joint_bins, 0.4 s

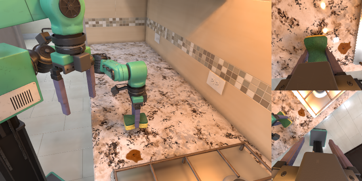R joints 134 1 -97 73 134 -97 72, 414 70 296, 0 0 -100, 0 -100 0, 80. L joints 46 63 -38 113 77 -107 82, 446 307 69, 0 0 -100, 68 -73 0, 50. Torso joints 785. Camera 727 -180 562, -43 74 -52, 86 51 2

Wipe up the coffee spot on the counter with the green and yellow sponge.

128 127 128 127 128 128 128 255 185 80 65 96 123 135 155 153 128
